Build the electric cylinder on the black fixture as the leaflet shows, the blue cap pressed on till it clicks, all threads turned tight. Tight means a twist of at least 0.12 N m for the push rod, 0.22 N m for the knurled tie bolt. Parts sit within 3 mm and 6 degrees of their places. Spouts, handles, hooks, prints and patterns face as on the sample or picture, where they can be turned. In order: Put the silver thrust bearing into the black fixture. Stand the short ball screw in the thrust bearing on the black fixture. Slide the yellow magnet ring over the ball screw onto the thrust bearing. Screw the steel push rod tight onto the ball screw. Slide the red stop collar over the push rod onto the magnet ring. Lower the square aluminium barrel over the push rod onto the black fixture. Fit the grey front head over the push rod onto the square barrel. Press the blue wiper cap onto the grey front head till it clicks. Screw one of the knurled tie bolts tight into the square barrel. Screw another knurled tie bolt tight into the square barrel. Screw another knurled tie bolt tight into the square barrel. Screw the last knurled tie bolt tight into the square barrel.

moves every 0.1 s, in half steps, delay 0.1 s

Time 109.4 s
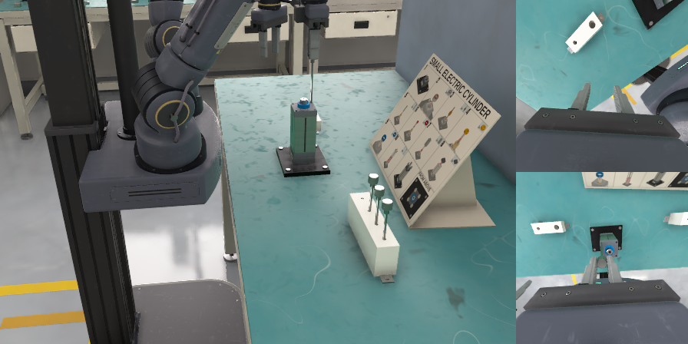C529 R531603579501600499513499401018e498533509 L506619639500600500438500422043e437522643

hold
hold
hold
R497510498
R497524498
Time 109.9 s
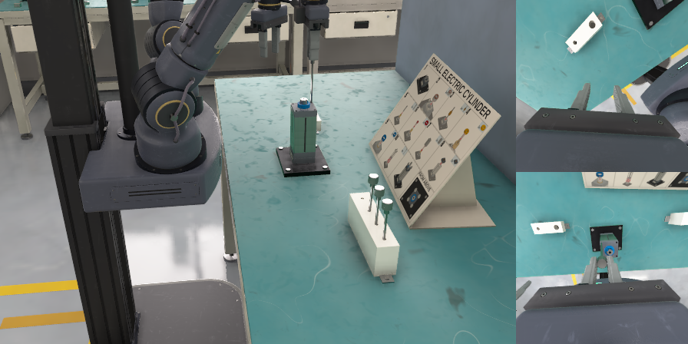C529 R531603579501600499513499401018e498533509 L506619639500600500438500422043e437522643

R498538499
R498546499
R497550498
R498550496
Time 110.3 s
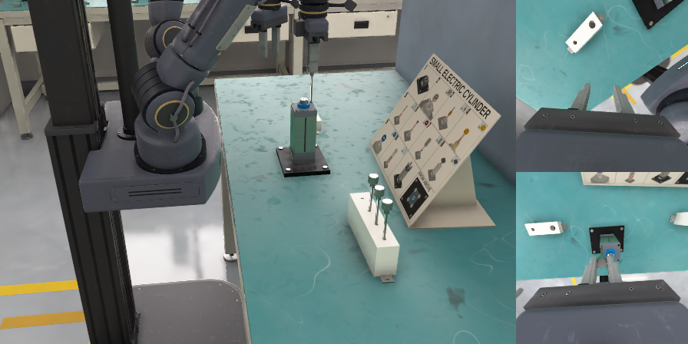C529 R530612579501600499513499401018e500534510 L506619639500600500438500422043e437522643

R498550499
R498548499
R498542499
R498536499
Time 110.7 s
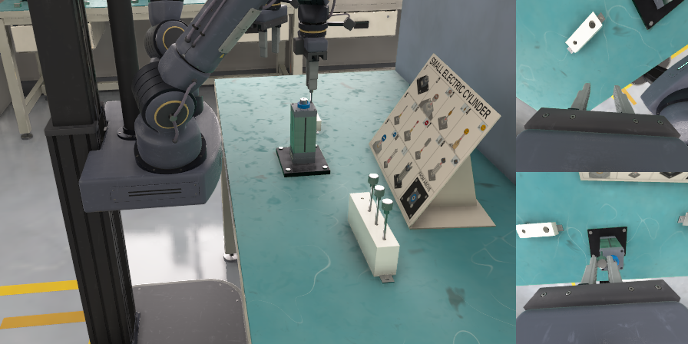C529 R530622579501600499513499401018e503536511 L506619639500600500438500422043e437522643

R498524499
R497516498500506500500
R497506498500544500500
R497504498500586500500
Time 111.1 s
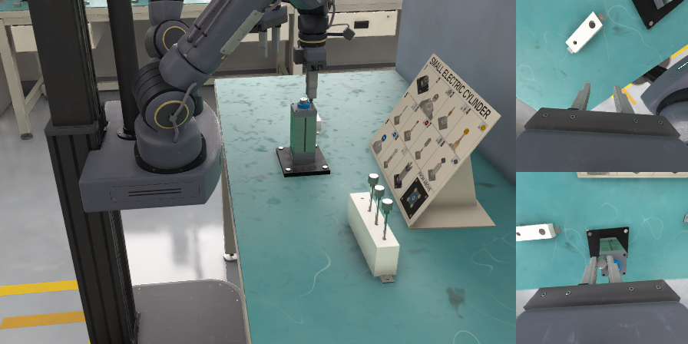C529 R530628579501600499508499400018e505538512 L506619639500600500438500422043e437522643

R497504498500606500500
R497504498500608500500
R497504498500608500500
R498504496500608500500
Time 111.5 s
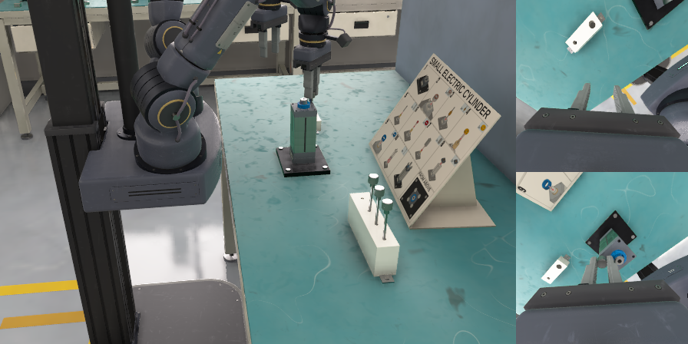C529 R530628579500600499437499423018e501535516 L505619639500600500438500422043e437522643

R497504498500608500500
R497504498499610502500
R497504498499612502500
R497504498500612500500
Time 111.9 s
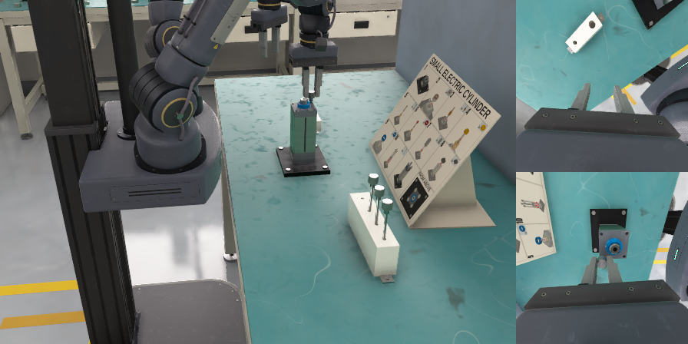C529 R530628579499600499400499491018e497532520 L505619639500600500438500422043e437522643

R497504498499612502500
R497504498499610502500
R497504498500610500500
R497504498499612502500
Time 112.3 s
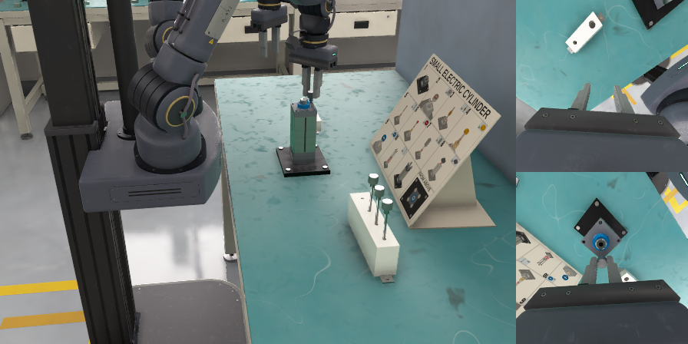C529 R530628579499600500425499566018e492529524 L505619639500600500438500422043e437522643

R497504498499610502500
R497504498500610500500
R497504498500608500500
R497504498500608500500
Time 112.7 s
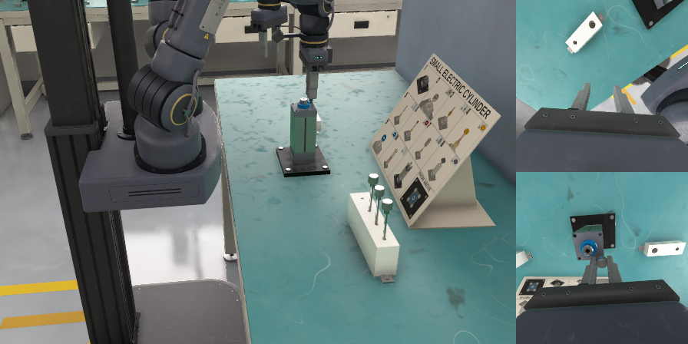C529 R531628579499600501496499600018e487528529 L506619639500600500438500422043e437522643

R497504498500612500500
R497504498502610501500
R497504498500608500500
R497504498500608500500
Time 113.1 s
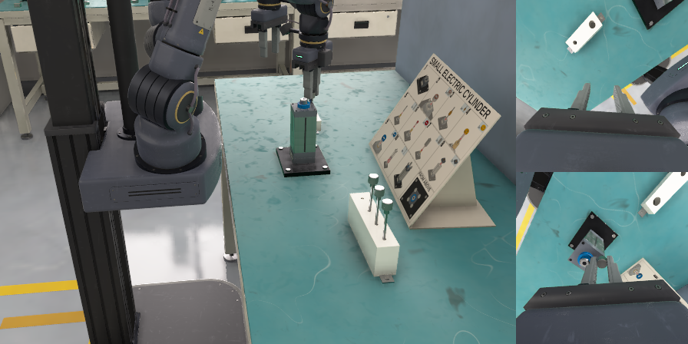C529 R531628579500600501570499572018e482526534 L506619639500600500438500422043e437522643

R497504498500610500500
R497504498500610500500
R497504498500610500500
R497504498500602500500
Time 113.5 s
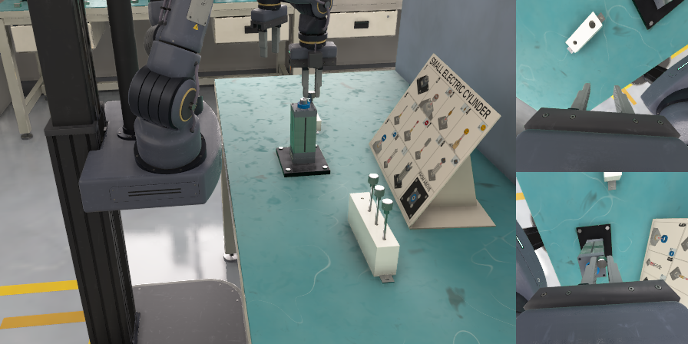C529 R530628579501600501600499500018e476526541 L506619639500600500438500422043e437522643

R497504498500566500500
R497502498500526500500
hold
hold
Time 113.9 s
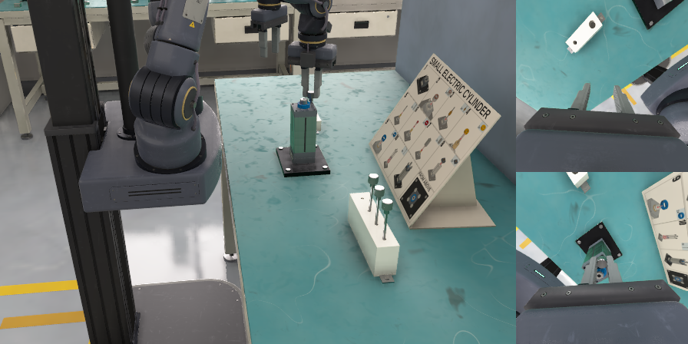C529 R530628579501600500592499462018e472527546 L506619639500600500438500422043e437522643

R498498499
hold
hold
hold
R498498499500500500510
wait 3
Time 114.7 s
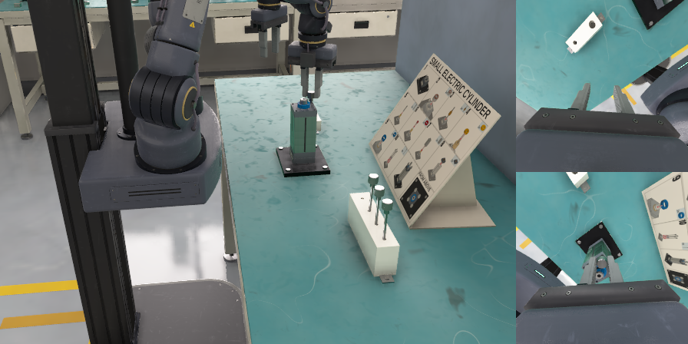C529 R531628579501600500592499462028e472527546 L506619639500600500438500422043e437522643

hold
R498496496500488500500
R498492496500474503500
R497492498500444503500
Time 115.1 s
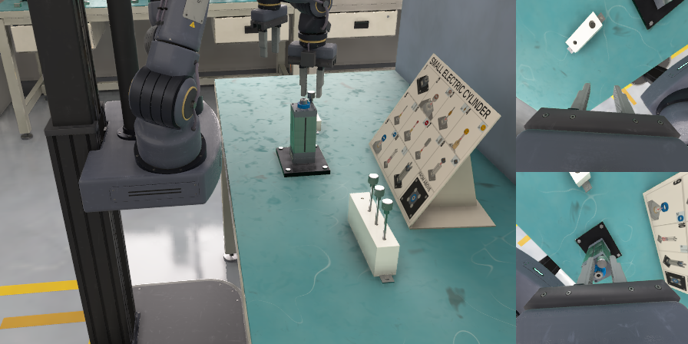C529 R531628579501600500594499465028e473527546 L505619639500600500438500422043e437522643

R498494499500412500500
R498498499500392500500
R498498499500388500500
R498498499500390500500
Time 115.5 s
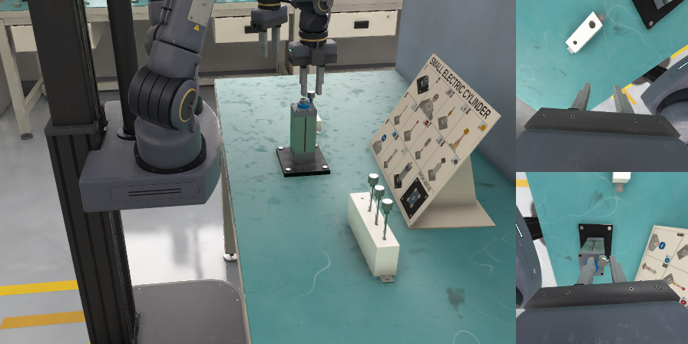C529 R530627579500600500595500531028e477526540 L506619639500600500438500422043e437522643

R497498498500390500500
R498500496502390501500
R500500497502390501500
R498498499500392500500
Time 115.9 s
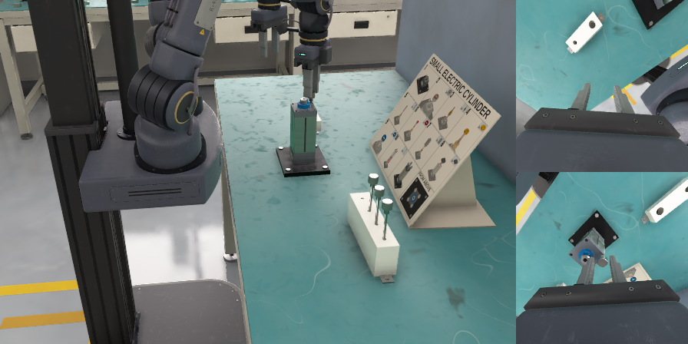C529 R530627579499600500542500591028e482526533 L505619639500600500438500422043e437522643

R498498499501388498500
R498498499500390500500
R498500499500392500500
R497500498500390500500
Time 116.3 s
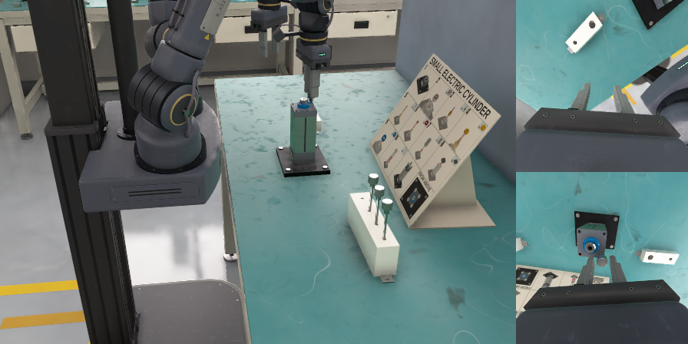C529 R530627579500600500462500593028e487527528 L505619639500600500438500422043e437522643

R498500496500388500500
R500498497500388500500
R498498499500392500500
R498500499500390500500
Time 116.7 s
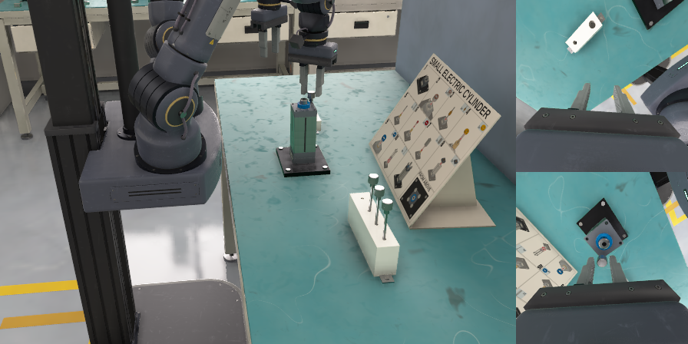C529 R531627579500600500406500535028e492529522 L506619639500600500438500422043e437522643

R497500498500388500500
R498500499500388500500
R498498499500390500500
R498498499500388500500
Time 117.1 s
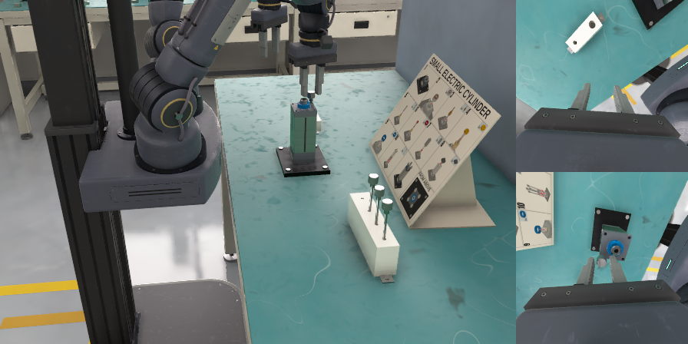C529 R530627579500600500406500465028e497532518 L506619639500600500438500422043e437522643

R498498499502390501500
R498500499502390501500
R498500499500388500500
R497498498501390498500
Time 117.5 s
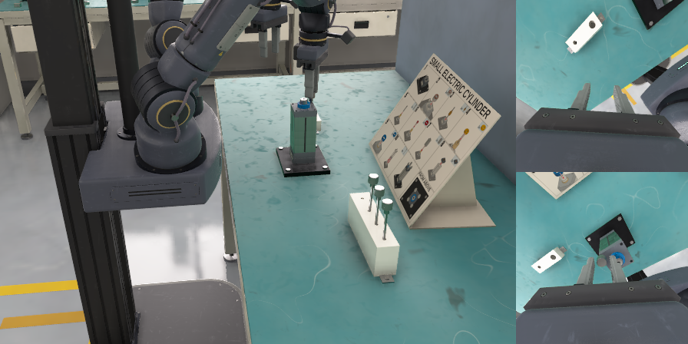C529 R530627579499600500472500404028e502536514 L506619639500600500438500422043e437522643

R497498498501388498500
R498500499500390500500
R498500499500394500483
R498498499500426500500
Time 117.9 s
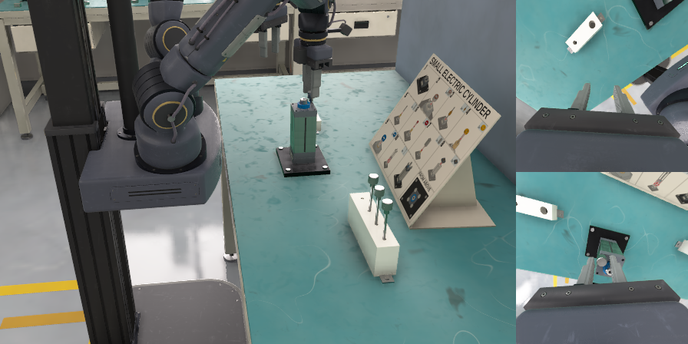C529 R530627579500600500551500414028e507540510 L506619639500600500438500422043e437522643

R497498498500466500500
hold
R498500499
hold
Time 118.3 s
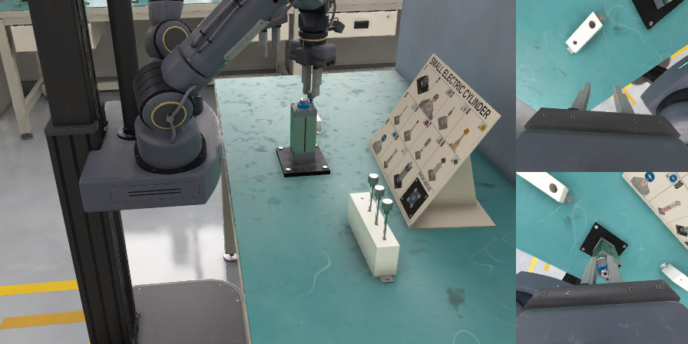C529 R530627579500600500571500429018e509542509 L505619639500600500438500422043e437522643

R498500499500500500492
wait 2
R498500499500548500500
R498500499500594500500
R498500499500610500500
R498500499500610500500
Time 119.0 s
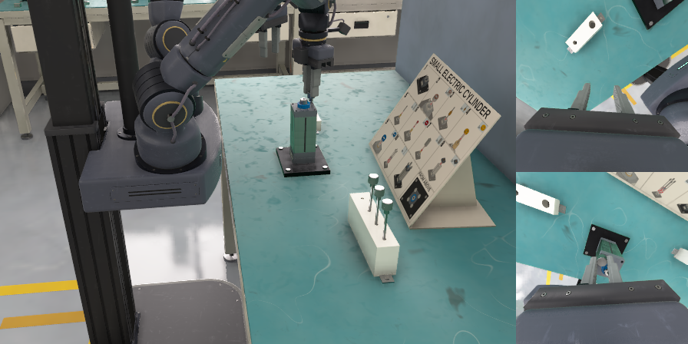C529 R530627579500600500542500409018e507540510 L505619639500600500438500422043e437522643

R498500499500612500500
R500500497500610500500
R500500497500612500500
R500500497500614500500
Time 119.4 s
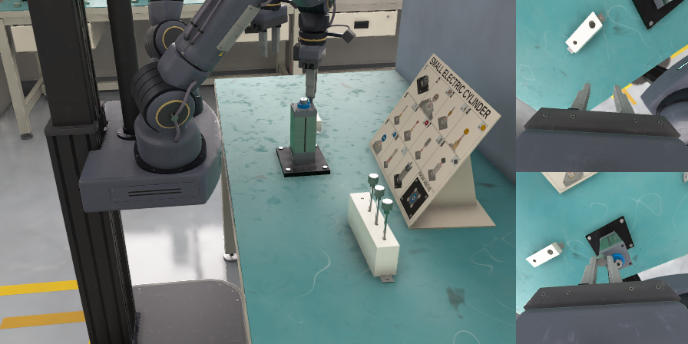C529 R530627579500600500463500407018e502535514 L505619639500600500438500422043e437522643

R498500496500614500500
R498500496500610500500
R498500496500612500500
R498500496500614500500
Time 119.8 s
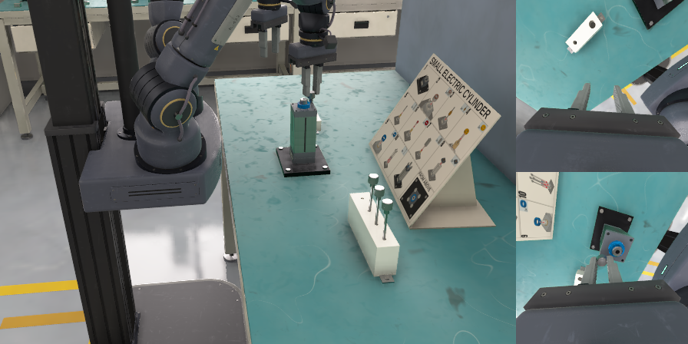C529 R530627579500600500406500465018e497532518 L506619639500600500438500422043e437522643

R498500496499610502500
R498500496499612502500
R498500496500612500500
R495500497499612502500
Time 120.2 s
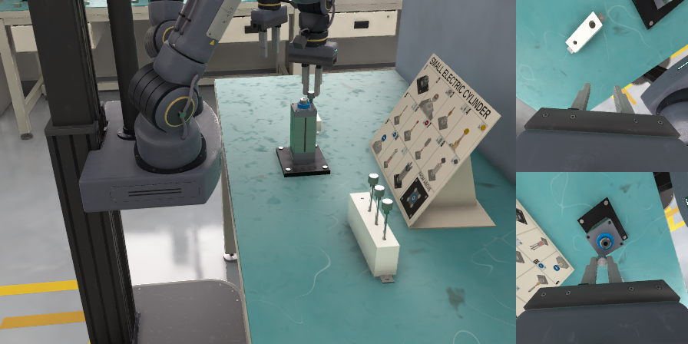C529 R531627579500600500411500546018e492529523 L505619639500600500438500422043e437522643

R495500497499610502500
R495500497499610502500
R495500497499614502500
R495500497499614502500
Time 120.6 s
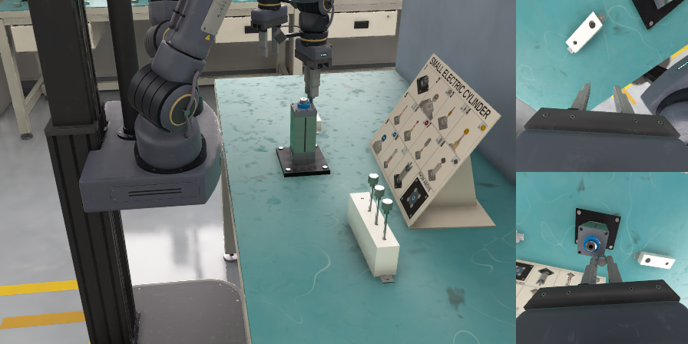C529 R531627579500600500463500593018e487527528 L506619639500600500438500422043e437522643

R497500498500610500500
R497500498500612500500
R497500498499612502500
R496500499500612500500
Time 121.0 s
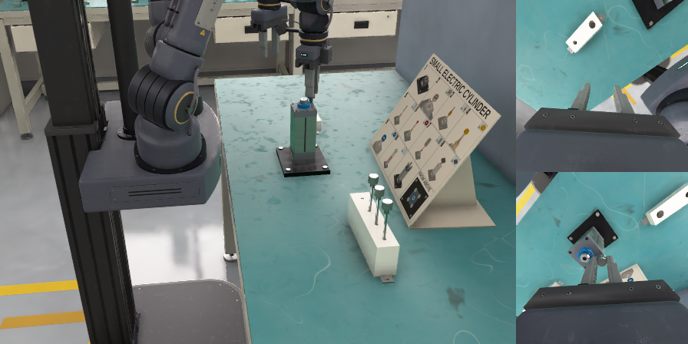C529 R531627579500600500545500589018e482526533 L505619639500600500438500422043e437522643

R496500499500612500500
R496500499500612500500
R496500499500612500500
R498500499500606500510
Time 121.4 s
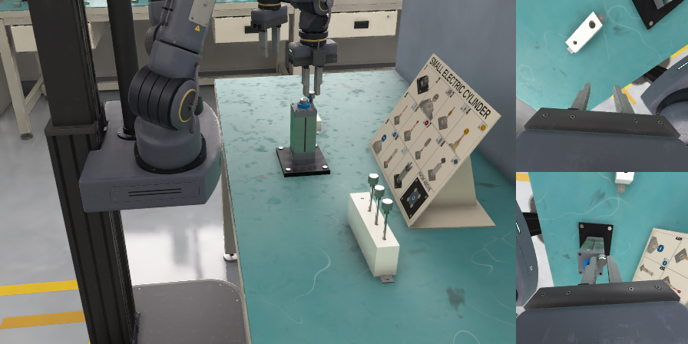C529 R531627579500600500599500517018e477526540 L506619639500600500438500422043e437522643

R498500499500568500509
R498500499500520500500
R498500499500460500500
R498498499500412500500
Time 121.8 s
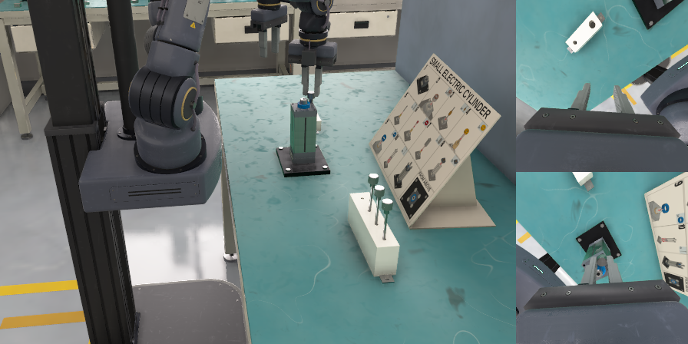C529 R530627579500600500595500468018e473527545 L505619639500600500438500422043e437522643

R498498499502392501500
R500498497502390501500
R498498496500386500500
R497498498500386500500
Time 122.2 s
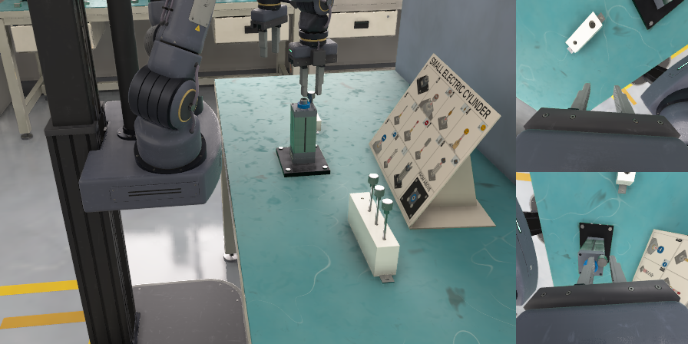C529 R530627579500600500596500528027e479526538 L506619639500600500438500422043e437522643

R498498499500388500500
R498498499500388500500
R498498499500388500500
R498498499502390501500
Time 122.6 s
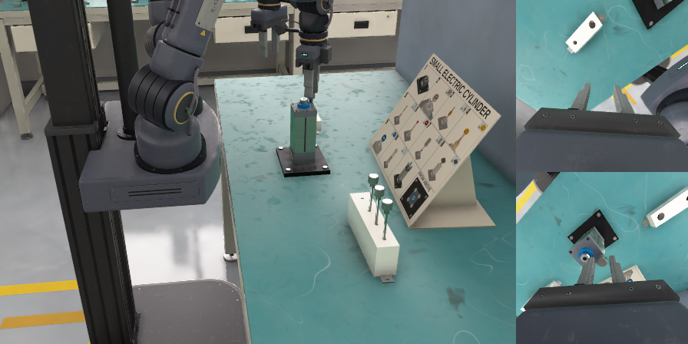C529 R530627579500600500533500595027e484527532 L506619639500600500438500422043e437522643

R500498497502390501500
R498500496500388500500
R497500498500390500500
R498500499500390500500
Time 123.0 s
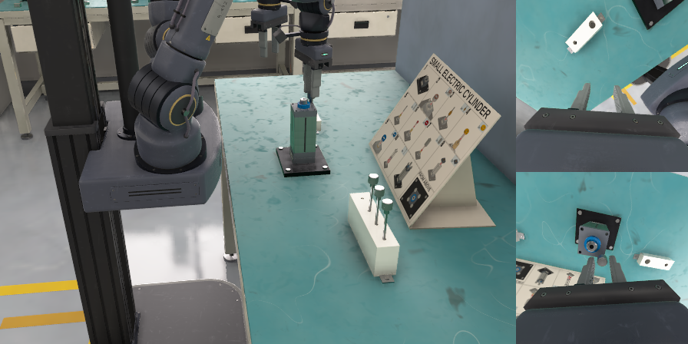C529 R530627579500600500452500588027e489528526 L506619639500600500438500422043e437522643

R498498499500388500500
R498498499500386500500
R498498499502386501500
R498500499502390501500
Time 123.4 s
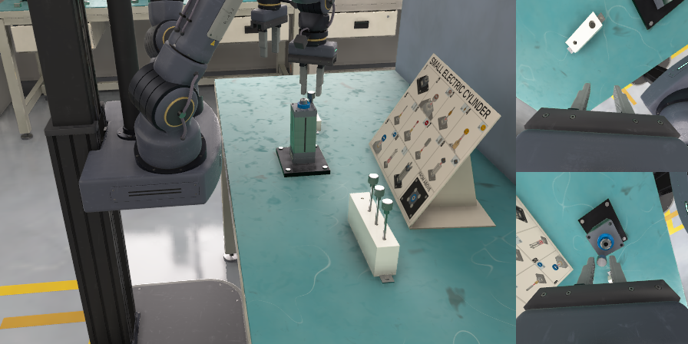C529 R530627579500600499403500524027e494530521 L506619639500600500438500422043e437522643

R497500498501390498500
R497500498501390498500
R498498499500388500500
R498498499500388500500
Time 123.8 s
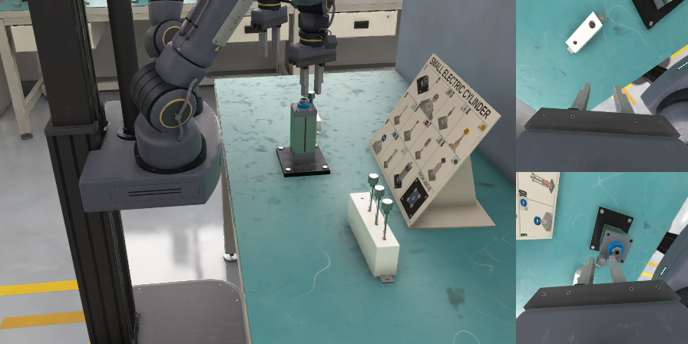C529 R530627579500600500411500454027e499533516 L506619639500600500438500422043e437522643

R498500499500386500500
R500500497500388500500
R500498497500388500500
R498498499500386500500
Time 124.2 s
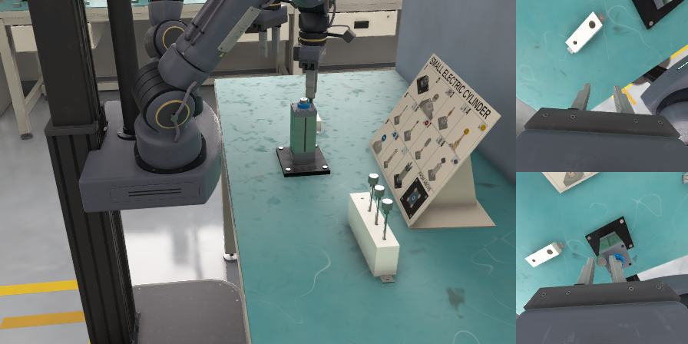C529 R530627579500600500484500401027e504537513 L506619639500600500438500422043e437522643

R498500499500386500500
R498500499502396501484
R497500498502432501500
R497498498501472498500
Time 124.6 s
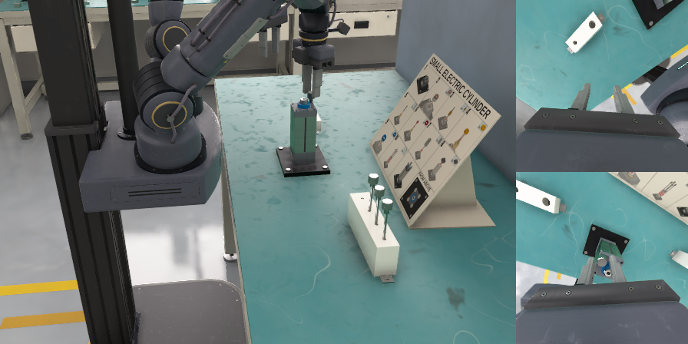C529 R530627579500600500561500421027e509541509 L506619639500600500438500422043e437522643

hold
hold
hold
R498498499500502500492
hold
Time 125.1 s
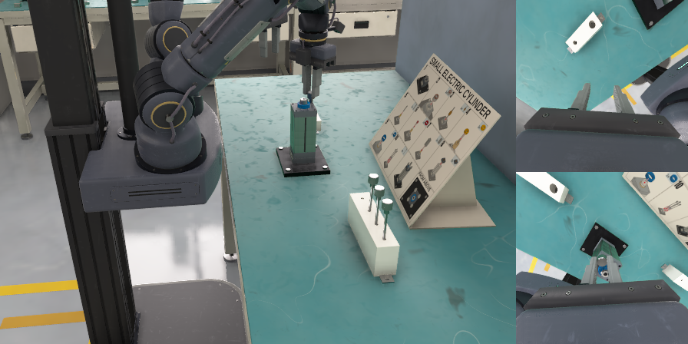C529 R530627579500600500571500429018e509542508 L506619639500600500438500422043e437522643

R498498499500500500500
hold
R498498499500508500500
R498498499500546500500
R498498499500588500500
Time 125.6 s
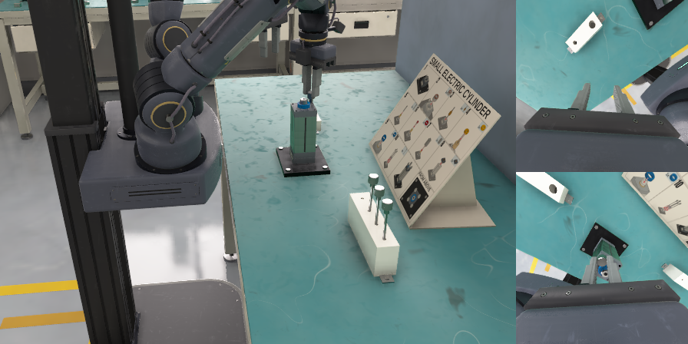C529 R530627579500600500569500427018e509542508 L506619639500600500438500422043e437522643

R498498499500608500500
R500498497500610500500
R500498497500612500500
R498498496500612500500
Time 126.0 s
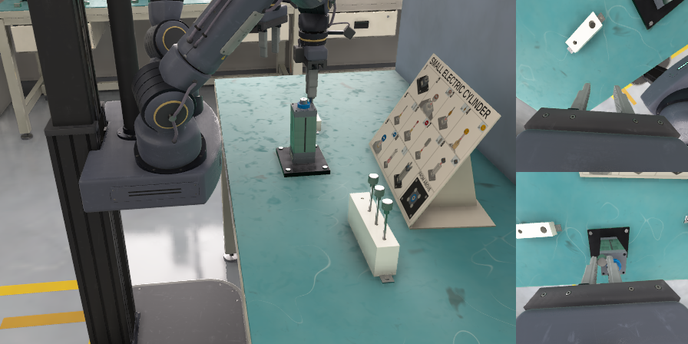C529 R530627579500600500503500400018e505538512 L505619639500600500438500422043e437522643

R498498496500610500500
R498498496500612500500
R498498496500612500500
R498498496499612502500
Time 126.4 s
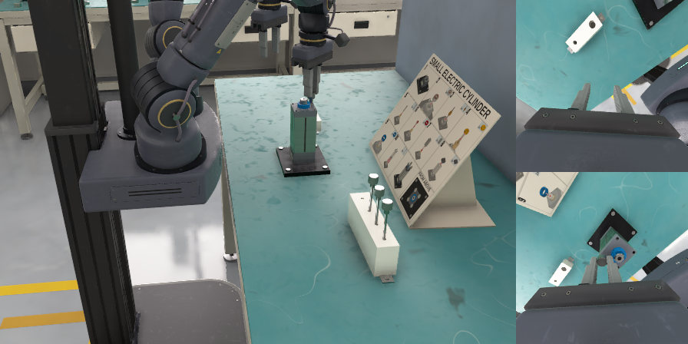C529 R530627579500600500428500430018e500534516 L506619639500600500438500422043e437522643

R498498496499610502500
R497498498500610500500
R497498498499612502500
R497498498499610502500
